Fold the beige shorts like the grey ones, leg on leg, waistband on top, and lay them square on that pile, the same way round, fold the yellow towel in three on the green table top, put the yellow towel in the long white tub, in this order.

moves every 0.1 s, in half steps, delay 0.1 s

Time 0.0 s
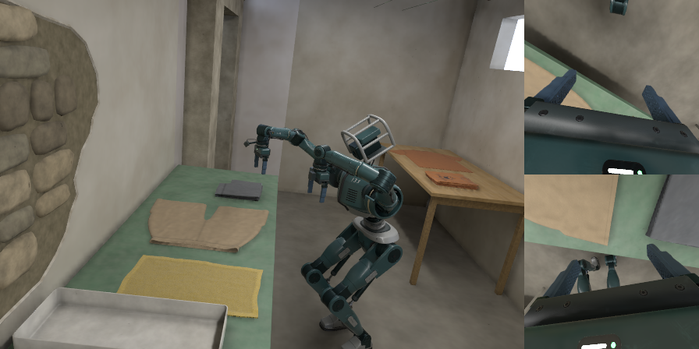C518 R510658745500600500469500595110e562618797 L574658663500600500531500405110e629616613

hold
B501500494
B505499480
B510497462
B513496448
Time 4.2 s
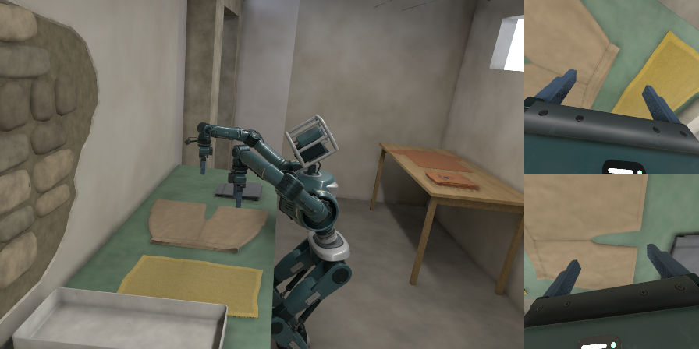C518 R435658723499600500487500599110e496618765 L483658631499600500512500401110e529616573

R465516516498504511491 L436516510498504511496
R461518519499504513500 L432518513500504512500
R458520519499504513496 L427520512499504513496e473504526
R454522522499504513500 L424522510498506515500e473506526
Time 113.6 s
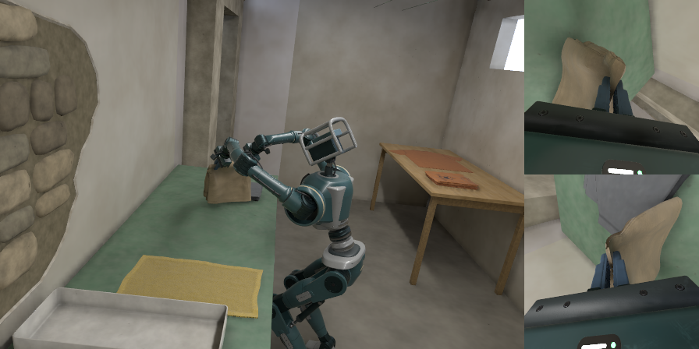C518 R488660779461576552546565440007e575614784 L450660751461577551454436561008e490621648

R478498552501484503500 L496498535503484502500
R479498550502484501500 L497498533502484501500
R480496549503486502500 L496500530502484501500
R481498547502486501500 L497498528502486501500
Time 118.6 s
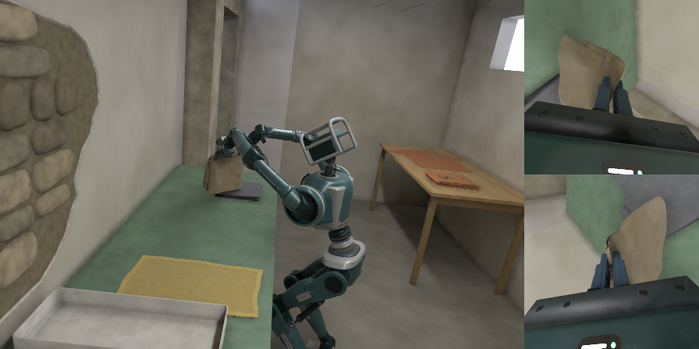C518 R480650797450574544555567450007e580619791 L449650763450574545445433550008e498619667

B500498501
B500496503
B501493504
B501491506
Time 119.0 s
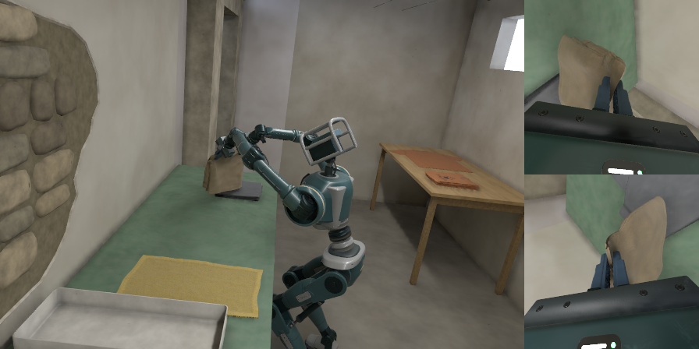C518 R480650797450574544555567450007e580619791 L449650763450574544444433550008e498619667

B500488507
B500486509
B500484511
B501482512
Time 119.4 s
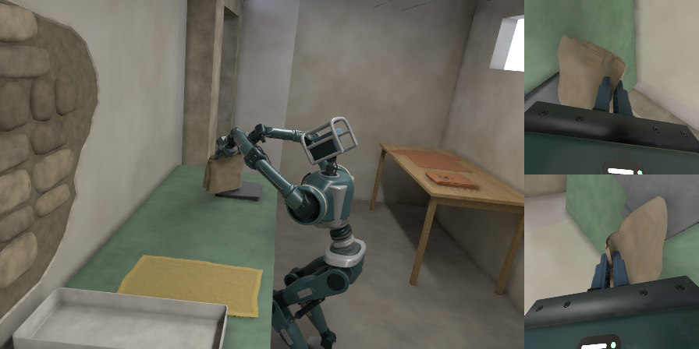C518 R480650799449574543556567451007e580619795 L450650764449574543443433548008e501619669

B501479513
B501477515
B501475517
B501473518
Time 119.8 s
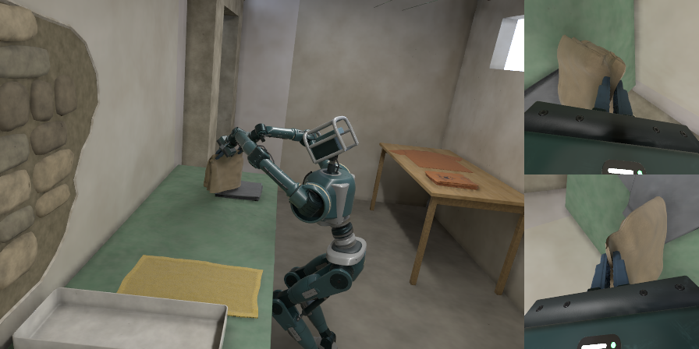C518 R479650802447574541558567453007e579619802 L450650766448574541442433546008e505619673

B501471518
B501469519
B501468521
B501466523
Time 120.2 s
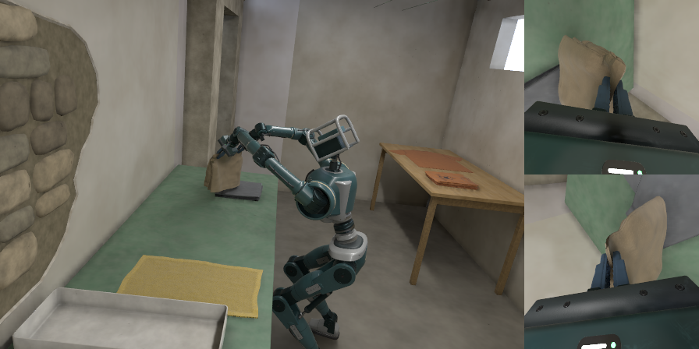C518 R478650807445574538561567457007e578619812 L451650769445574538439433543008e511619679

B502465523
B502464523
B502463524
B501462525
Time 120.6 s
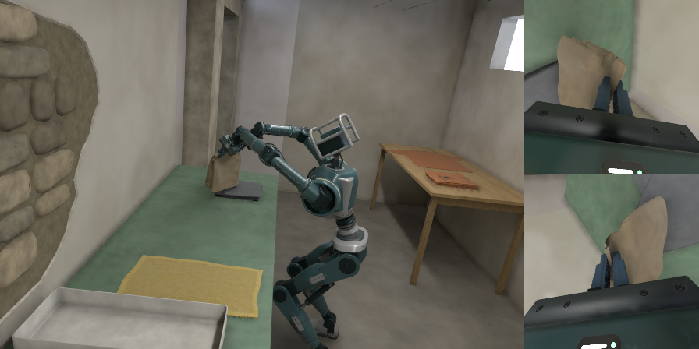C518 R476650812443574534563567461007e576619824 L452650772443574535436433539008e518619687

B501461525
B502460526
B502460526
B502460526
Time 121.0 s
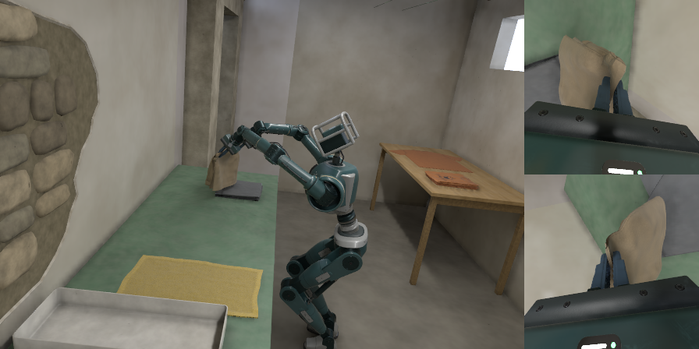C518 R474650817440574530566567466007e572619837 L453650776440574530434433534008e525619696

B502460526
B502459527
B502459527
B502459526
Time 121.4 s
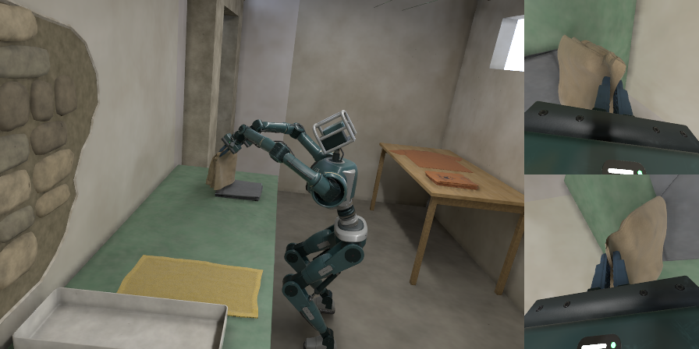C518 R471650823438574525569567471007e567619850 L453650780438574525431433528008e531619706

B502460526
B502461526
B501462525
B501463524
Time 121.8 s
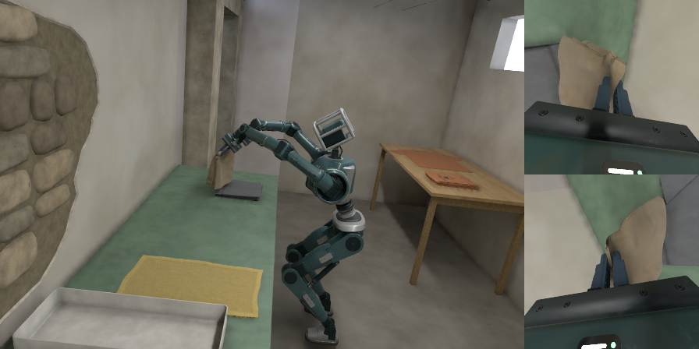C518 R467650828436574520571567477007e561619863 L453650784436574520429433523008e537619716

B502463524
B502464523
B501466522
B501468521
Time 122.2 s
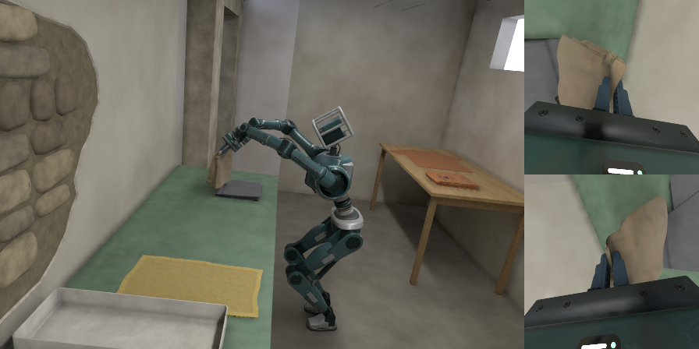C518 R464650833435574515572567482007e555619874 L453650788435574516428433518008e541619726

B501469520
B501471519
B501473518
B501475517
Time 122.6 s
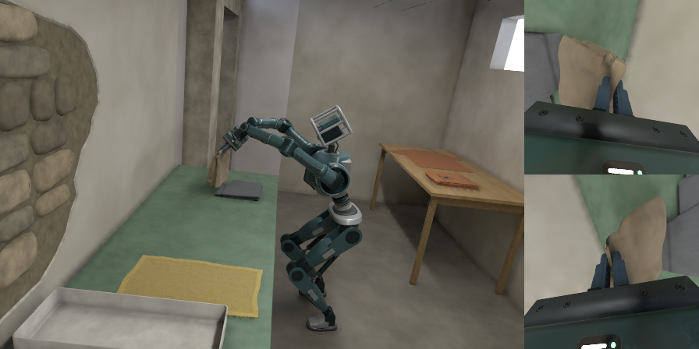C518 R461650837434574511573567486007e550619884 L453650791434574512427433513008e545619735

B501476515
B501478513
B501481512
B501484511
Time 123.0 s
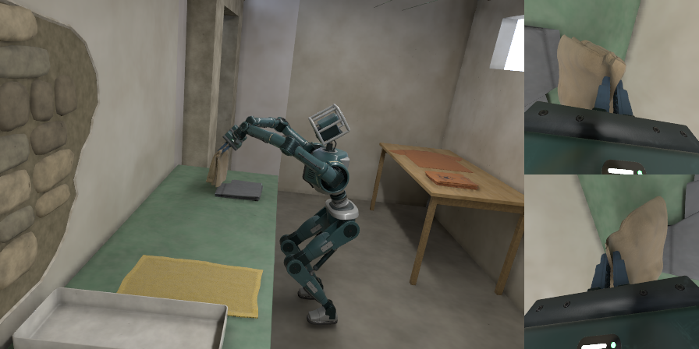C518 R458650839434574508574567490007e545619890 L452650793434574509426433510008e547619741

B500486510
B500488508
B500490506
B500493505
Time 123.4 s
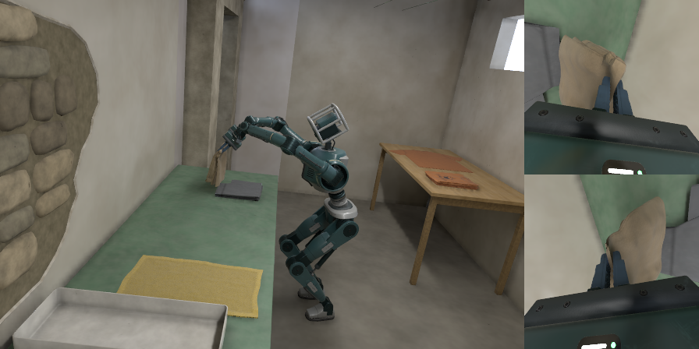C518 R457650841433574506574567492007e541619894 L452650794433574507426433508008e548619745

B500495503
hold
hold
hold
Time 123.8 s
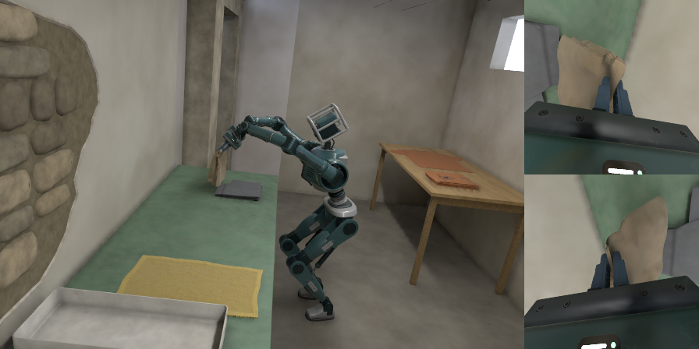C518 R456650842433574505574567492007e540619896 L452650795433574506426433507008e548619747

hold
hold
hold
hold
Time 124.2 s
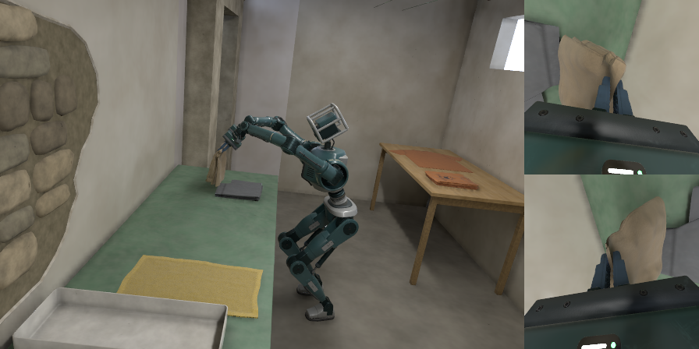C518 R456650841433574505574567492007e540619896 L452650795433574506426433507008e548619747

hold
hold
hold
hold
hold
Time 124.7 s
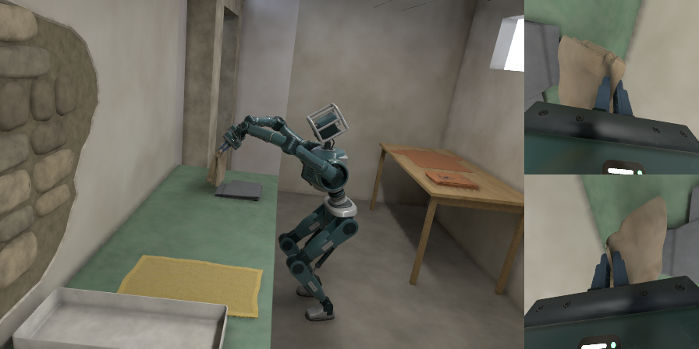C518 R456650841433574505574567492007e540619896 L452650795433574506426433507008e548619747

R500500500 L500500500
R496504495 L497504493
R493510489 L493508489
R490512485 L490512485
R491512483 L493514484
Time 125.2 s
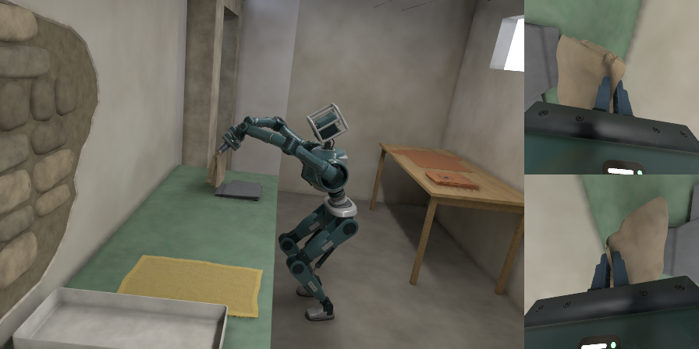C518 R455652840433574505574567492007e540619895 L451651794433574506426433507008e548620746

R493514484 L493516484
R495516485 L495516485
R496518488500498500500 L498518487500498500500
R499520490 L500520488
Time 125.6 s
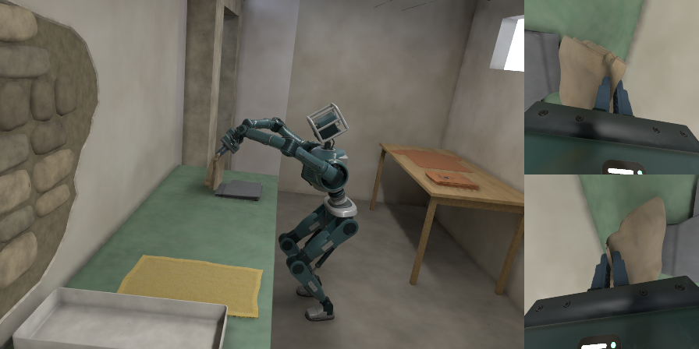C518 R453655837433574506574567493007e538620892 L449655790433574506426433507008e547621744

R501520494502498501500 L502520492
R507522497 L508522495
R515524498 L517522499502498501500
R524526498 L526524499
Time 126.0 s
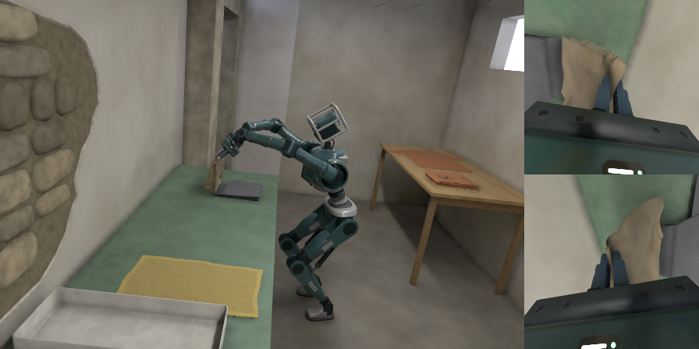C518 R454660836433574505574567494007e537622892 L450660789433574506426433506008e547622742

R530524497 L530524497500498500500
R530524497 L531526495
R527526498 L528526496
R526526499 L527526498
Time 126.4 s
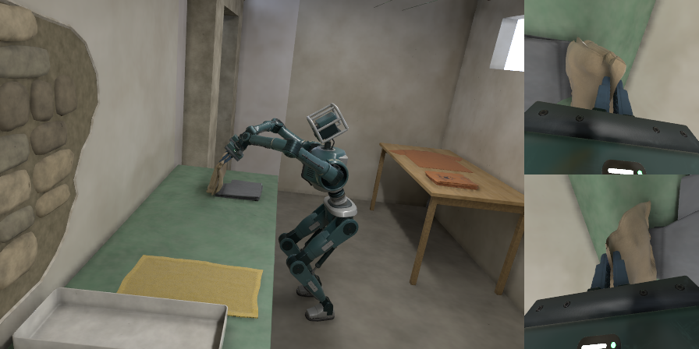C518 R460665835433574505574567494007e538622895 L457665788433574505426433506008e550620736

R526526499 L524524498
R526526499 L526524499
R524526498502498501500 L525526497
R525524497 L525526497
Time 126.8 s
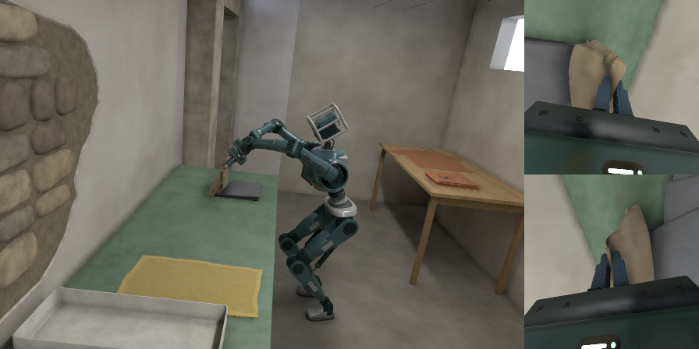C518 R466671834433574505574567494007e538623897 L462671788433574505426433505007e551619733

R524524498 L524524498
R524524498e502498504 L524522498
R524524498 L524522498
R523520497 L524522498501500503500
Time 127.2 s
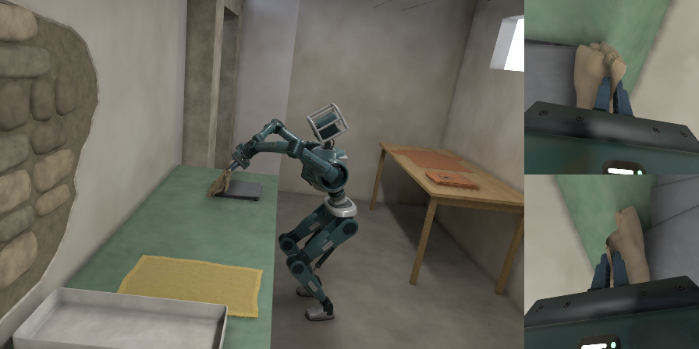C518 R471676834433574505574568495007e538624899 L467676787433574505426433506007e553619730

R522522499 L522522499e509494493
R522520499 L520520498
R522518499 L520518498
R520518498 L520518498e499510486
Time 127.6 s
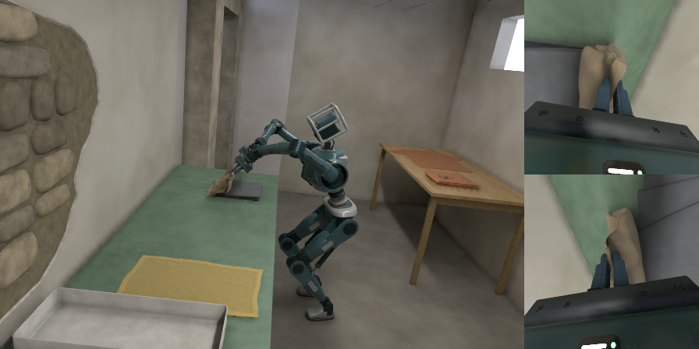C518 R476681833433574505574568495007e539625899 L472681787432573505427432505007e554618728

R517516499 L517516499e496516484
R514514499501500503500 L517516499e496516484
R514512499 L514512499e497516486
R513512498 L512512500e497514489
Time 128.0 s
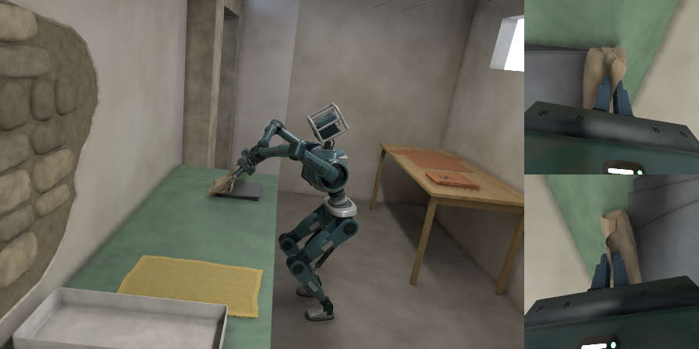C518 R479684833432573505573568495007e538625900 L476684787432574505427432505007e554620725

L507506500e500508493
hold
hold
hold
hold
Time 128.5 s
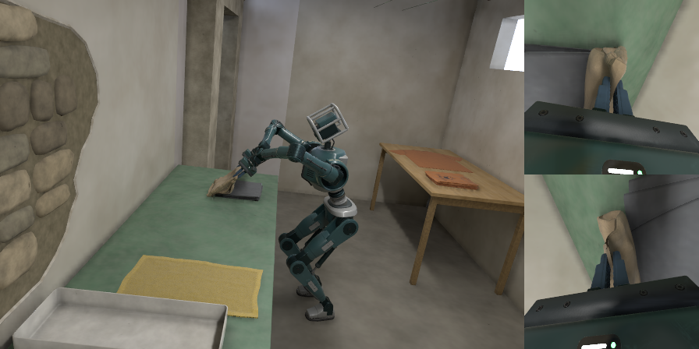C518 R480685833432573505573568495007e538626900 L477685787432574505427432505007e554622723

L500500500
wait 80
R506506501 L504506500501500503500
R511514502 L511514502e496516491
R514520504 L515520502e493524489
R517522503 L515522502e491530488
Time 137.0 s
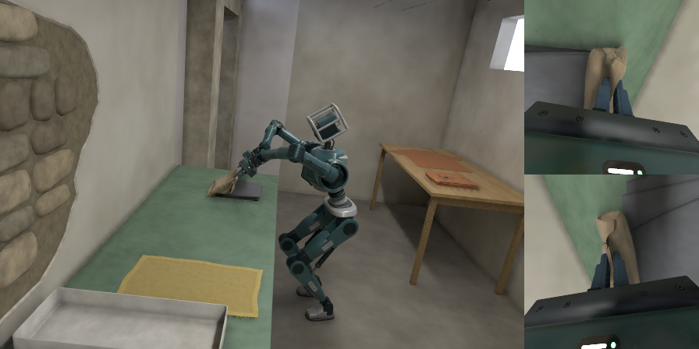C518 R482687833432573505573568495007e538626900 L478687787432573505427431506007e553624723

R519522504499500502500 L517524503e488544481
R521524503 L521526503e486560477
R521524503 L521526503501500503500e488568474
R523524504502500501500 L524524503e490570478
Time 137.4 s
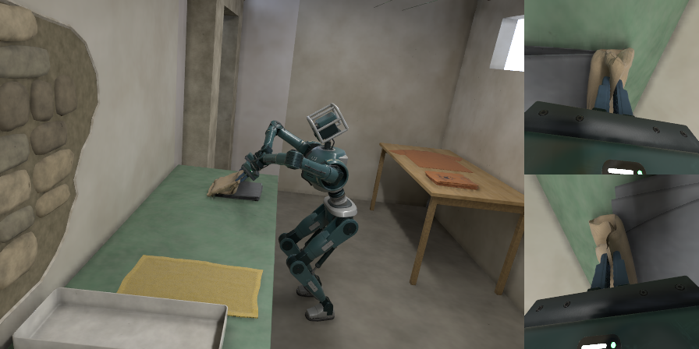C518 R485692834431573505572569495007e538628901 L482692787432573505427431505007e551633719

R526524504 L525524501e493568480
R529524501501500503500 L527524502501500503500e496562488
R528522500 L527524502e499556486
R529522501 L529522501e501556487
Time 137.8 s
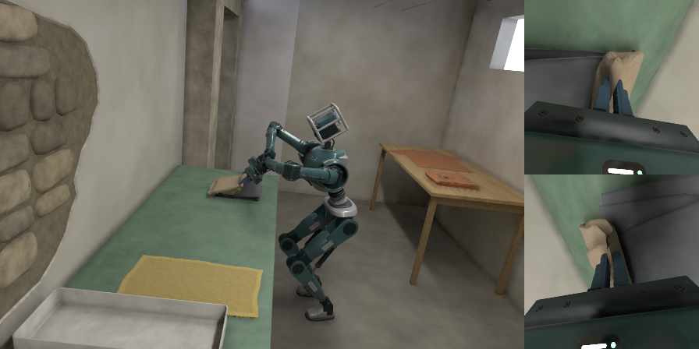C518 R491697834430572505571570495007e537630901 L487697788430571506429430505007e550647714

R529520501 L528520500499498502500e501550491
R529518501500500500500e497506498 L528520500e502548492
R528516500501500503500e493502491 L529516501501500503500e505546491
R529514499e493500489 L531514500e508542491
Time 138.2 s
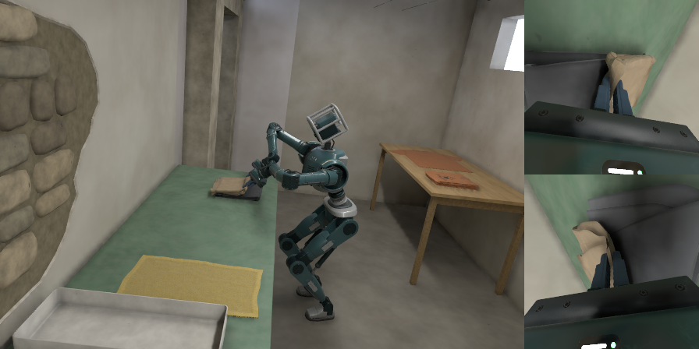C518 R497701834430571505571570495007e536631900 L493701788429571505430429505007e550658712

R529512499 L529514499e508538491
R527512498 L526512499e507536497
R526510499499500502500 L526510499e507532497
R524508498 L524508498501500503500e508526495
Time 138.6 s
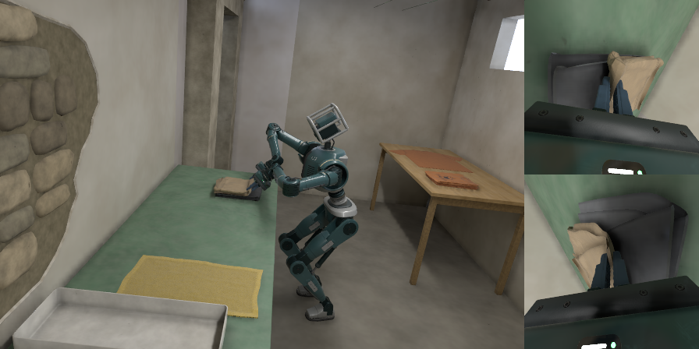C518 R503704834429570505570571495007e534632898 L499704788429570505430429505007e551666710

R522506499 L522506499e507522497
R517504499502500501500 L517504499e505518499
L510504499
R504502500
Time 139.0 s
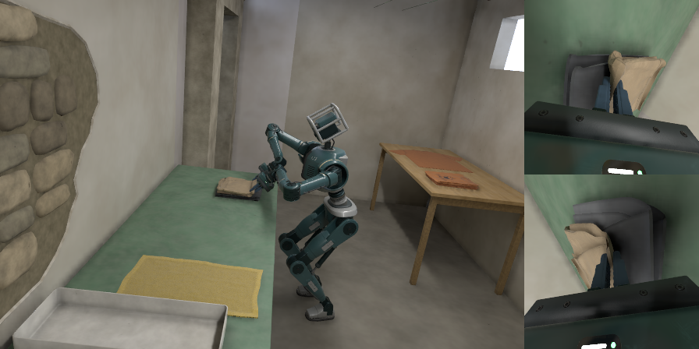C518 R508705834428570505569572495007e533632896 L504705787428569506431428505007e553671709

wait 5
R500498500
hold
R503500499 L504500500
R509500501 L511500502
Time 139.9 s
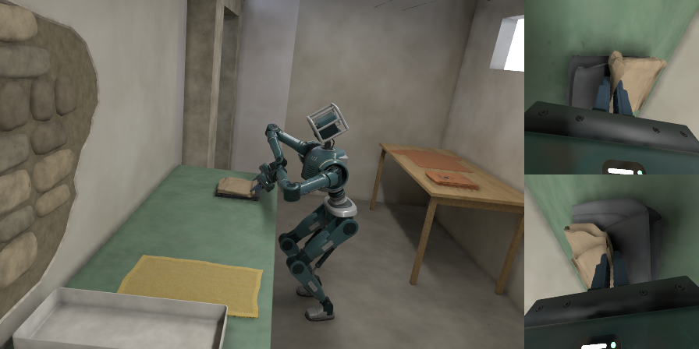C518 R508706834428569505569572495007e533632896 L504706787428569506431428505007e553672709

R513502501 L515500502499500497500
R515502502 L520500502e501512503
R515502502 L520500502e501518505
R515500502 L517502503e501518505
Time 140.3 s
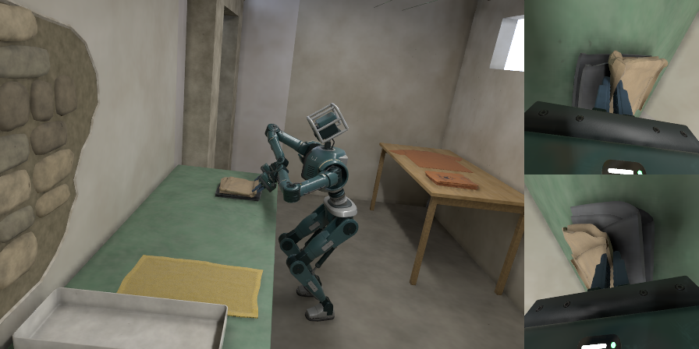C518 R511706834428569505569572495007e533632895 L508706788429570505431428506007e553673710

R511500502 L511500502
hold
hold
hold
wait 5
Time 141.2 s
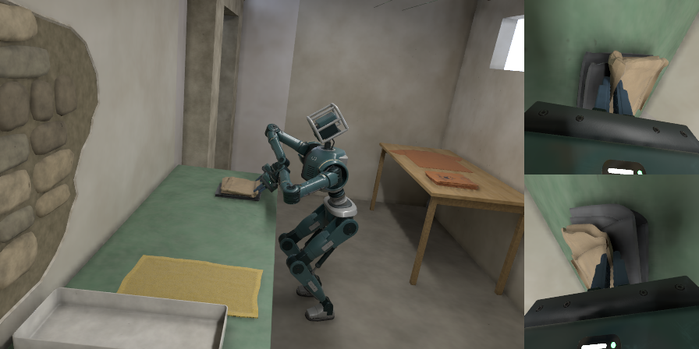C518 R512706834428569505569572495007e533632895 L509706788428570505431428506007e553675710

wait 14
R500500500500500500519 L500502500500500500519
hold
L500500500
hold
hold
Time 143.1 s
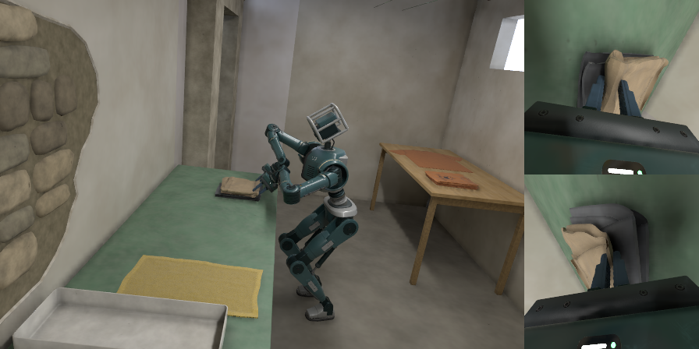C518 R512706834428569505569572495007e533633895 L509706788428570505431428506026e553675710

hold
hold
hold
hold
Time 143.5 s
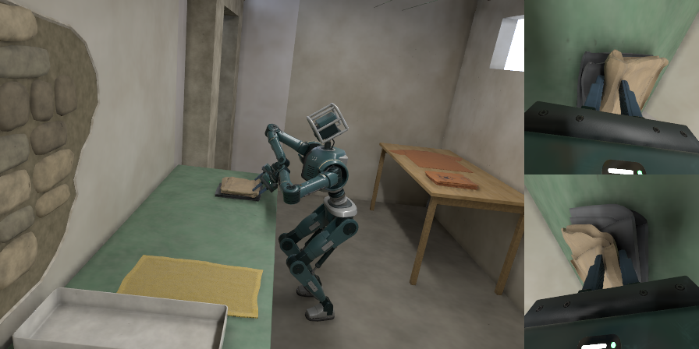C518 R512706834428569505569572495026e533633895 L509706788428570505431428506026e553675710

hold
R507498500 L507500500
R517498499 L514500499e503510499
R522498499499500497500 L520498498499500497500e503514502
R520496498 L520496498e502510504
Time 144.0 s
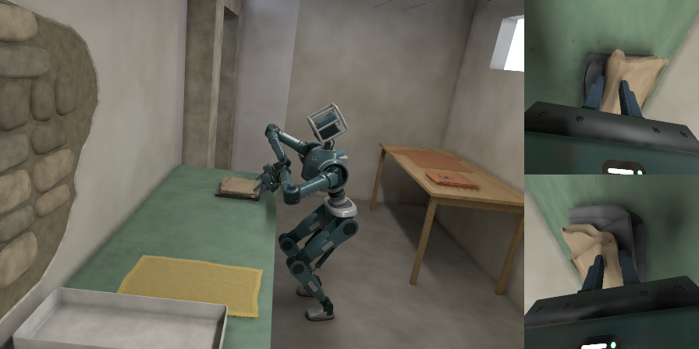C518 R515706834428570505569572495026e533632894 L511706788429570505430428506026e553676710

R520494498499500497500 L522494499500500496500e502504501
R520492498500500496500 L519492500500500496500e499502502
R516490500500500493500 L515488498500500493500
R512486500501500491503 L512486500500500493503
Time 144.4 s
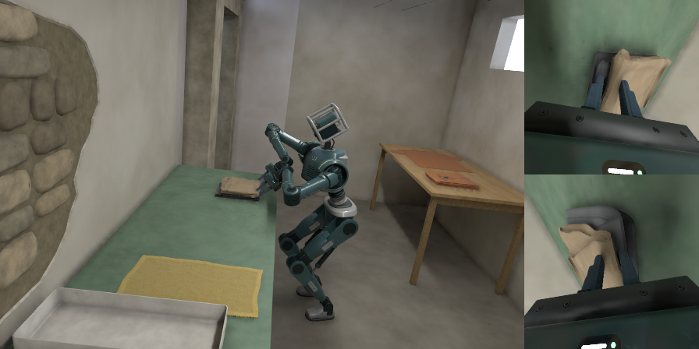C518 R519704834431572505572570495026e533631893 L515705787431572505428431506026e554677710

R507482500500500488500 L505482499499498490500
R501476498499500486500 L501476498499498486505
R497466498498500480500 L495466497498500480500
R496458495498500476505 L493456496498500476503
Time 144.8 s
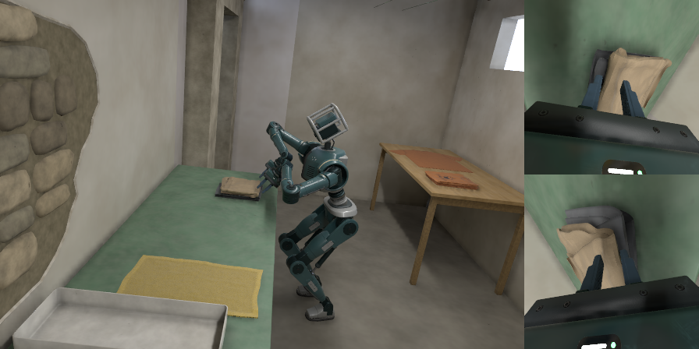C518 R520700833438578505578562494029e536629897 L516700787438578504422438506031e552675711

R494450494499500471500 L494450494499500471500
R494448494500500469503e522480522 L494448494500500469500
R492450493497500470500e517484515 L492450493499500471500e487448511
R492454493498500473500 L491454492498500473505e490436508
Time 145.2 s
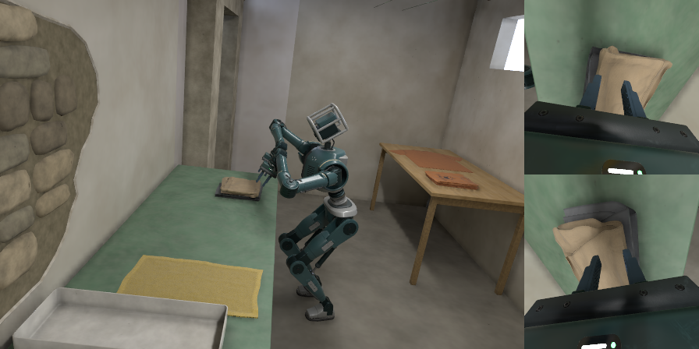C518 R519689832456590504589544493037e541625903 L515689786456590503411456506034e549668714

R488460493499500474500e502496504 L486458492498500473500e493438508
R481462493498500476505e498500496 L481462493498500476503e496444511
R474466493497500477500e495502492 L475466495499500478500e495448513
R469468493498500480503 L470468496501500479500e496452514
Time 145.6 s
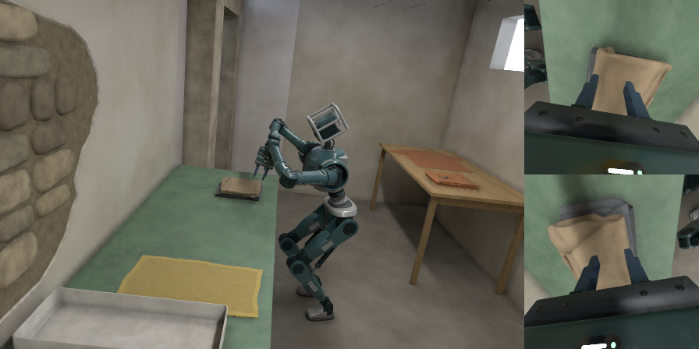C518 R515680831474596502596526492042e542624904 L512680784474596502404474507042e548655716

R468472495500500481500 L466472494500500481500e496456519
R465474496500500481500 L465474493499498483505e496456523
R464478495500500484500 L465476496498500485500e496458526
R465480496499500486505 L465478496499500486503e494462529
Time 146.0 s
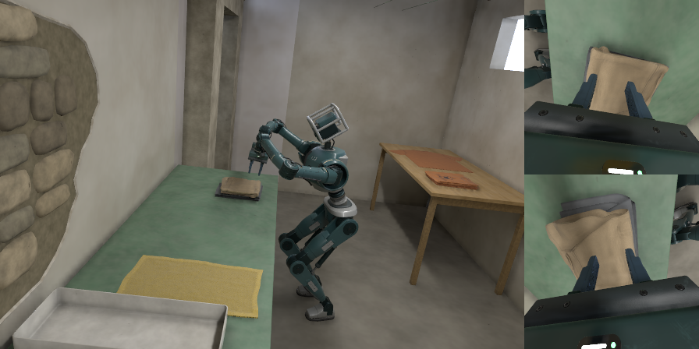C518 R508674830488599501599512492045e540624901 L504674783488599501401488507047e547645720

R470482496500500488500 L468482495500500488500e499462525
R474484496499500490500 L473484495499500490500e500466523
R483492497 L485490498
L496498500
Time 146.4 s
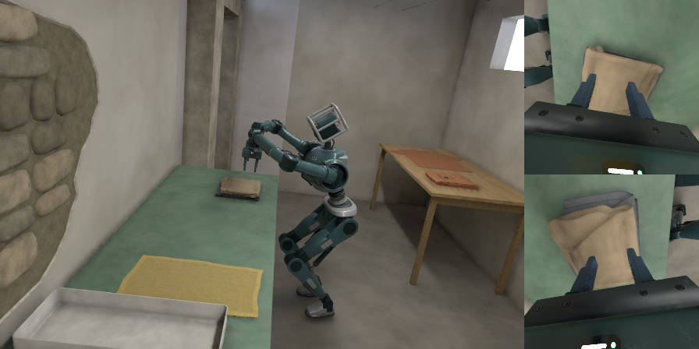C518 R502670829497600500600503492050e537624896 L498671782496600500400496507050e546637726

R499500502500500500500
hold
B501500499
B508503494
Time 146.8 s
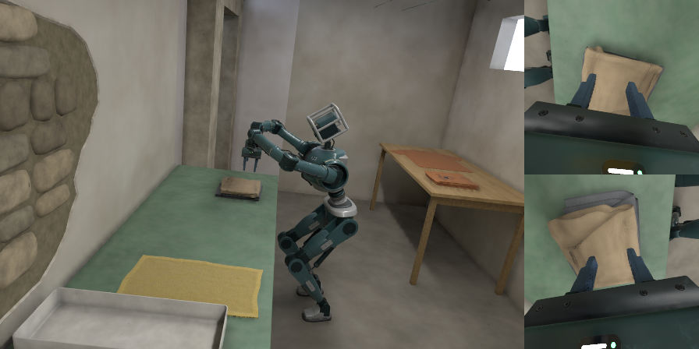C518 R502670829497600500600503492050e537625895 L498671782496600500400496507050e546636726

B521509485
R497502498 B535516475
B546520468
B552522464
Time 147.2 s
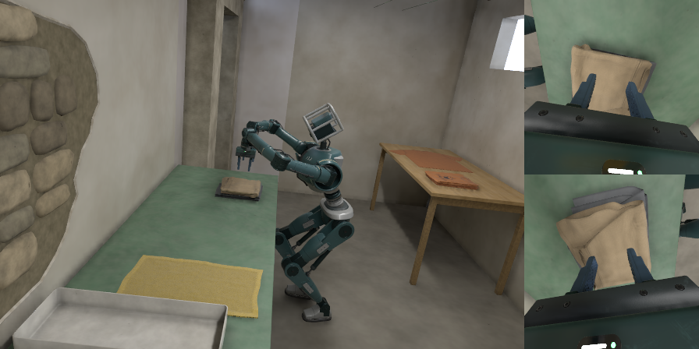C518 R493670829497600500599503487050e533625895 L487671783496600500401496513050e535636725

B551521464
B545519468
B533514476
B519508486
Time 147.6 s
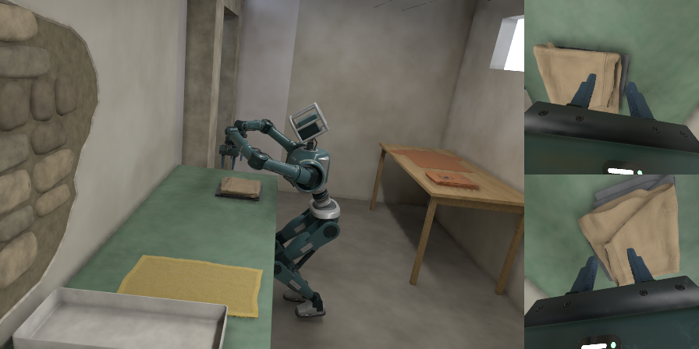C518 R475671831497600500597503477050e521625892 L464671786497600501403496523050e506636723

hold
L503496502500500500500
L502498501
hold
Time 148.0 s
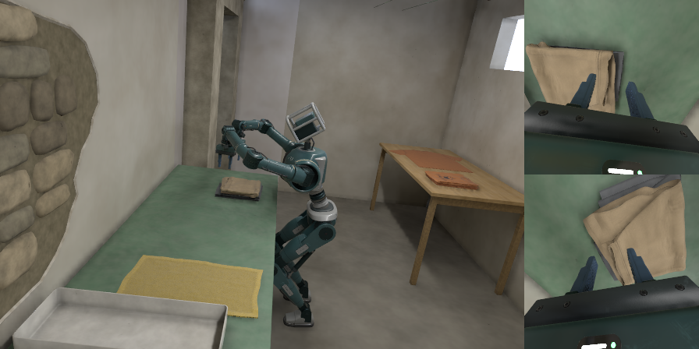C518 R473670832497600500597503476050e519625892 L462670787497600501403497524050e499636724

hold
hold
R495512497498498499500 L500512500501498498500e501496498
R491528492499496497500 L499528502502496497500e502494497
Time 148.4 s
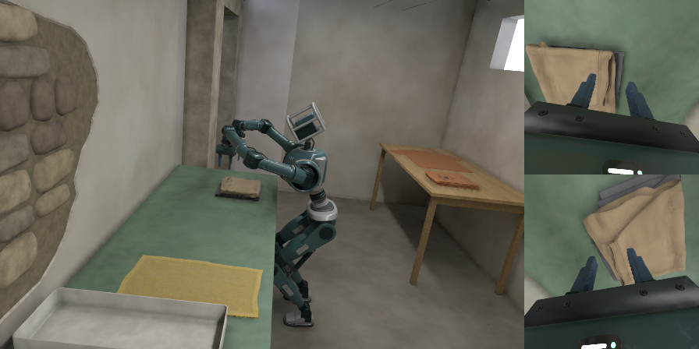C518 R473671832497600500597503476050e519625892 L462671787497600501403497524050e499636724

R487540490498494496500 L496538502502494497500
R485544486496492495500 L496542502500494496500
R483548485496492495500 L498548503501494494500
R481552484498492496500 L498554503501492494500
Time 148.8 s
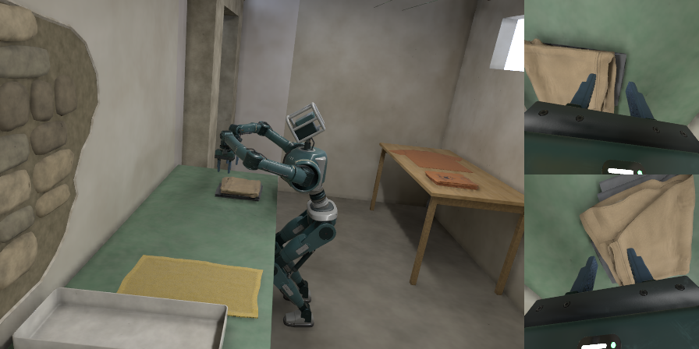C518 R470679830500600498598500481050e516629891 L461679788500600502402500520050e499637723

R483554485498492496500 L497554501503492495500
R483552485496492495500 L496552502503492495500
R483550485496492495500 L497548501501492494500
R482548487496492495500 L498546503501492494500
